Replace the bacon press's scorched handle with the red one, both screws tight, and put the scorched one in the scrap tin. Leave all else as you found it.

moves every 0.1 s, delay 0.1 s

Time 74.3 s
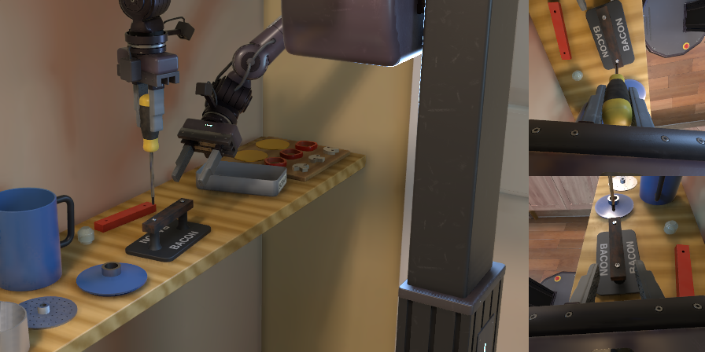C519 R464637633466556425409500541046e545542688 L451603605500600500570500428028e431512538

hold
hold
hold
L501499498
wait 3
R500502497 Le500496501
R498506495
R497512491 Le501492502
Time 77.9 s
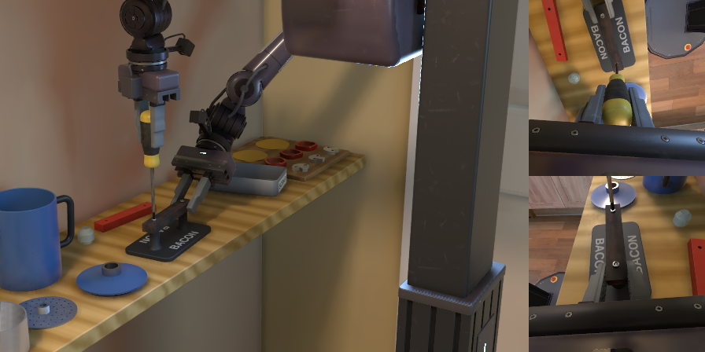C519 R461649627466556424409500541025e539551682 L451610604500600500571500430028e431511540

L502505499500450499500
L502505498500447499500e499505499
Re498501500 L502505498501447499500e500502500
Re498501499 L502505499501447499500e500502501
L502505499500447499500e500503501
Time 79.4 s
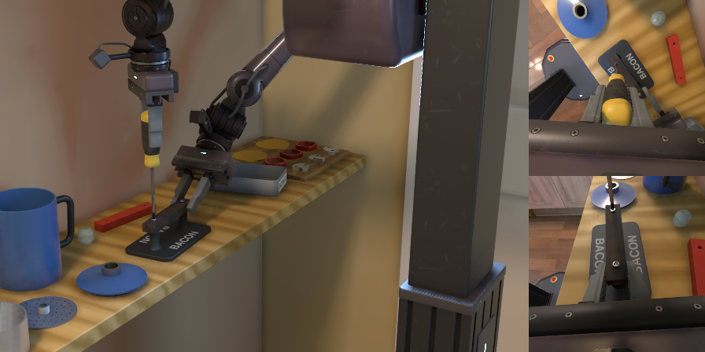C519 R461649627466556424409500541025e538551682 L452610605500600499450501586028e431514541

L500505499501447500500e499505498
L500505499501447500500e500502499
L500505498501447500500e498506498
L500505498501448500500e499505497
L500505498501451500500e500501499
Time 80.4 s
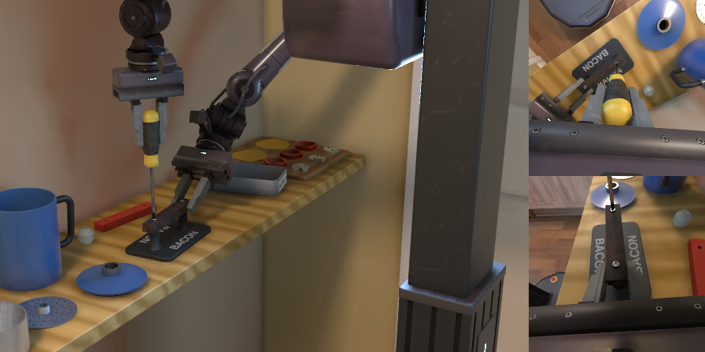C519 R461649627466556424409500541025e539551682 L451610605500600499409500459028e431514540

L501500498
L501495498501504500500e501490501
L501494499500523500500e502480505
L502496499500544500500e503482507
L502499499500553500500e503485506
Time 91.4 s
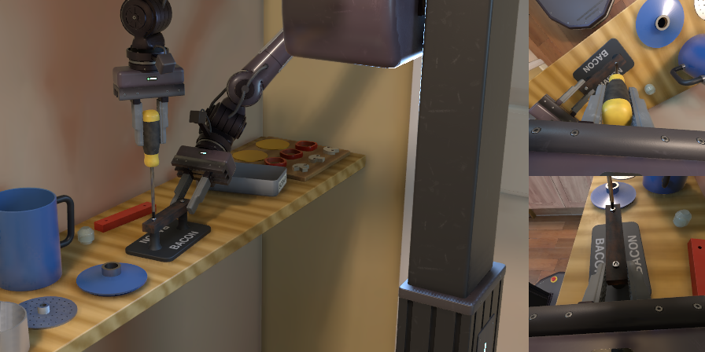C519 R461649627466556424409500541025e538550682 L451610605500600500408500461028e431516539

L502496499500543500500
L502498499500553500500
L501499499500555500500
L501499498500555500500e502487505
L502499499501555500500
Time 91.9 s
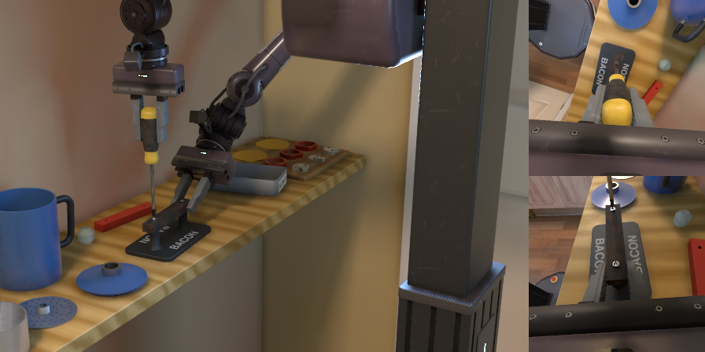C519 R461649627466556424409500541025e538550682 L451609605500600500406500533028e431512540

L502499499501555500500
L501499498500555500500e503486505
L501499498500555500500
L501499498500555500500
L501500498500555501500e505487508
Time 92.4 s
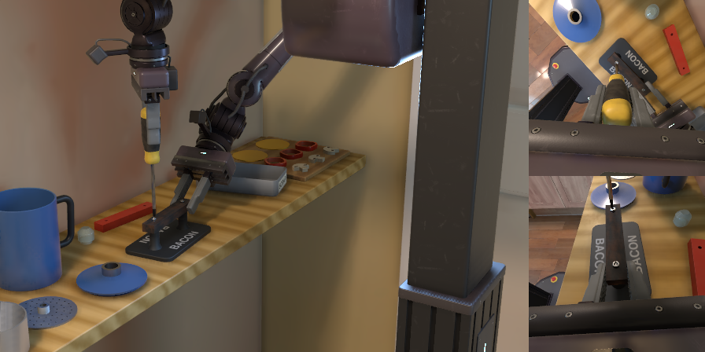C519 R461649627466556424409500541025e538550682 L452609605500600500482500598028e433504542

L501499498501555500500
L501499497501555500500e506485506
L500499497500555500500
L500499497500555500500
L500499498500555500500
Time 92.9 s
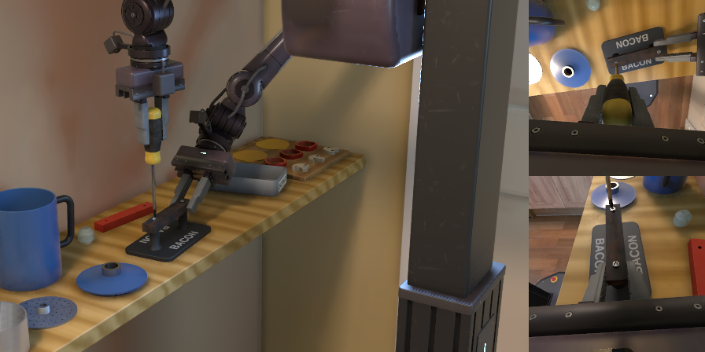C519 R461649627466556424409500541025e538550682 L452609605500600500576500565028e435496546

L499500498500555500500
L499500498501555500500e504493504
L500499499501554500500e501498501
L500499498500555500500e500501501
L499499499500555500500e499503500
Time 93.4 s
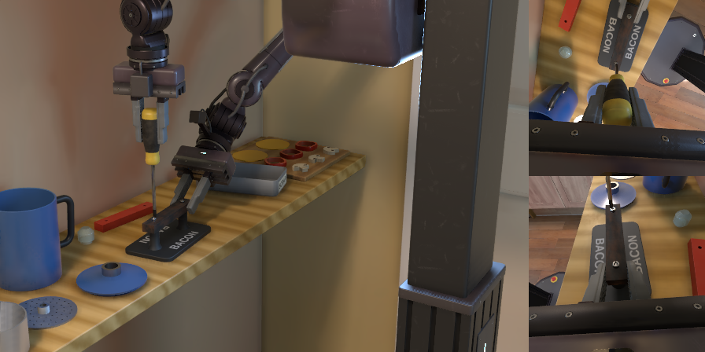C519 R461649627466556424409500541025e538550682 L452609604500600500594500467028e438491548

L499499499500555500500e500501501
L500499499500555500500e499503501
L500500499500551500500e499503501
L500504499500532500500
L500508498500508500500
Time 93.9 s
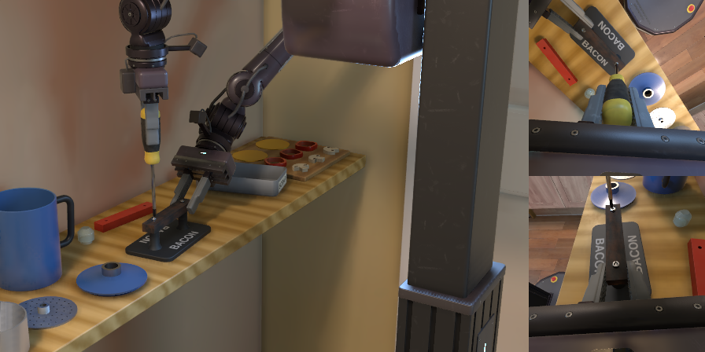C519 R461649627466556424409500541025e538550682 L451609605500600500521500402028e438492548

L501506498500478500500
L502505497500456500500
L501505497500446500500
L501504497501444499500
L502504497501444499500
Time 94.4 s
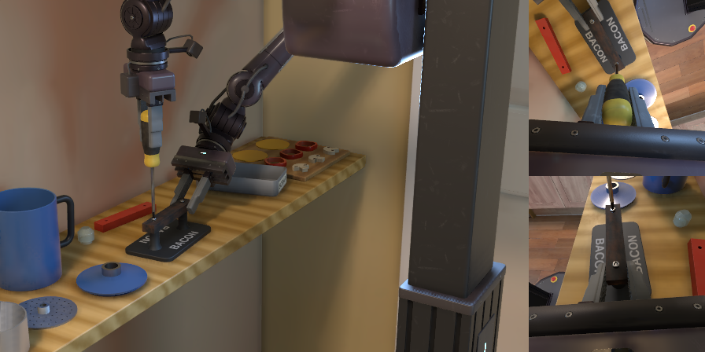C519 R461649627466556424409500541025e538550682 L451610605499600500561500420028e435497546

L502504498500444499500
L502504498500444499500
L502504498500444499500e496515495
L502505498500443499500
L502505499500443500500e498511499
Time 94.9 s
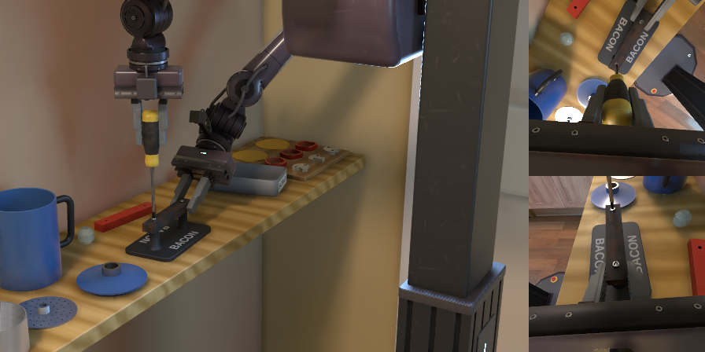C519 R461649627466556424409500541025e538550682 L452610604500600500599500512028e432505542

L502505499500444500500e498512499
L502505499500444499500e498516498
L501505499501444499500e497516495
L501505499501444499500
L501505499501444499500
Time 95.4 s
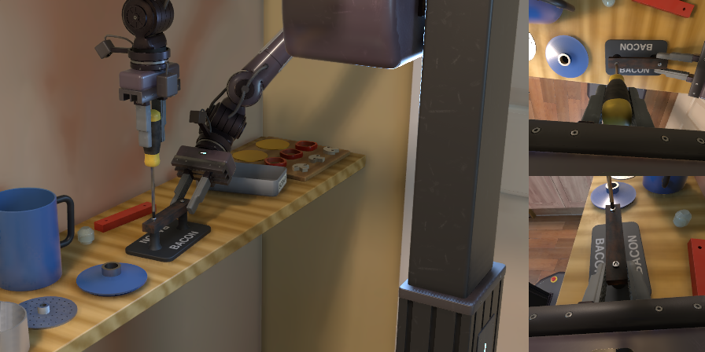C519 R461649627466556424409500541025e538550682 L452610605499600500539500592028e431511541

L501505499500444499500e499512498
Re498500500 L501505499500444499500e500503501
L501505499500443500500e501502502
L501505499501444500500e500505499
Re498500499 L500505499501444499500e500502500
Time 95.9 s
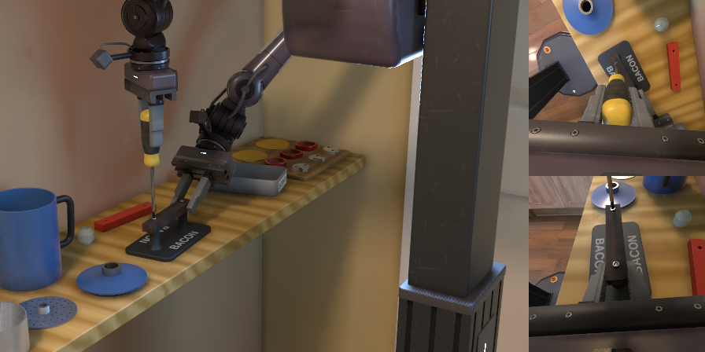C519 R461649627466556424409500541025e538550682 L452610605499600499439500579028e431514540

L500505498501444499500e500504498
L500505498501444500500e500502499
Re501502499 L500505498501444500500e500504499
L500505498500447499500e499510498
L500505498500467499500e498510499
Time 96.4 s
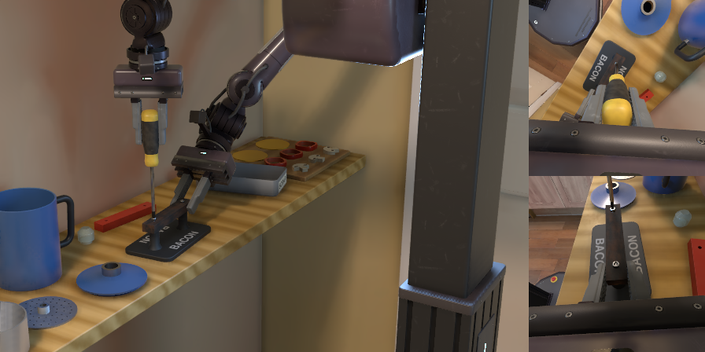C519 R461649627466556424409500541025e538550682 L451610605500600500401500487028e431514540

L501505498501488500500
L501505498501497500500
hold
L501504499
L501500498
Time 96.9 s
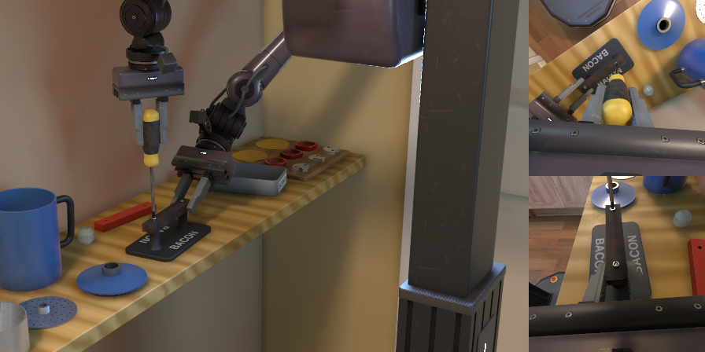C519 R461649627466556424409500541025e538550682 L451610605500600500409500459028e431516539

L501496498501503500500e501490501
L501495499500523500500e502481506
L501496499500544500500e503481507
L501498499500553500500e503484506
L502499499500554500500
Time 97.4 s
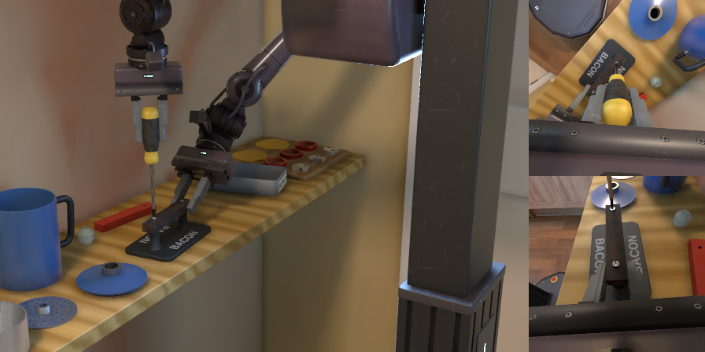C519 R461649627466556424409500541025e538550682 L451609605500600500400500493028e431509541

L502499499500555500500
L501499498500555500500
L501499498501555500500
L502500498501555500500
L502500498500555500500
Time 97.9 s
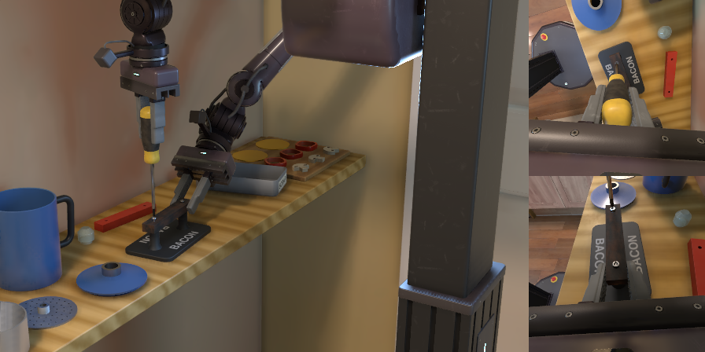C519 R461649627466556424409500541025e538550682 L452609605500600500443500582028e433503543

L501499498500555500500e506486508
L500499498501555500500
L500499498501555500500
L500499498500555500500e507485508
L501499497500555501500
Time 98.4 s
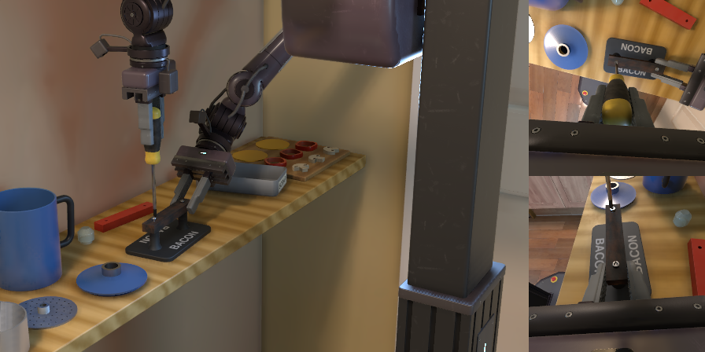C519 R461649627466556424409500541025e538550682 L452609605500600500543500590028e435496545

L501499498501555501500
L500499498500555500500e501499501
L499499498500555500500e498503498
L499500498500554500500e499502500
L499500498500555500500e499502500
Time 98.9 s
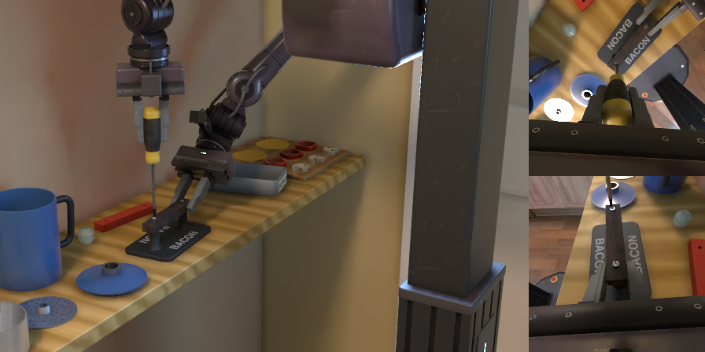C519 R461649627466556424409500541025e538550682 L452609605500600500600500508028e438491548

L500500498500555500500e500501501
L500499498500555500500e499502500
L500499499500555500500e500501501
L500499499500555500500e500502501
L500500499500551500500
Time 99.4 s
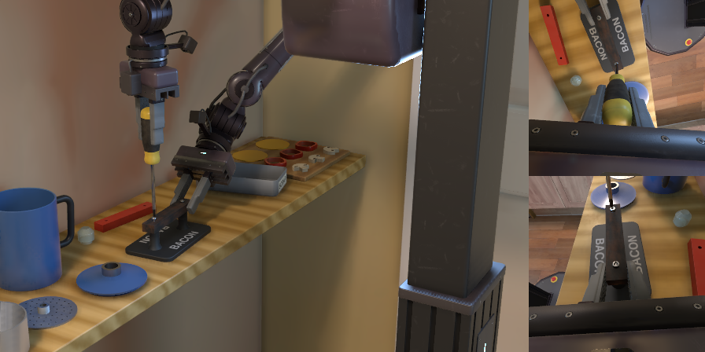C519 R461649627466556424409500541025e538550682 L451609604500600500557500418028e438491547

L500504499500532500500
L500507499500507500500
L501506498500479500500
L501506497500456500500
L501506497500446499500
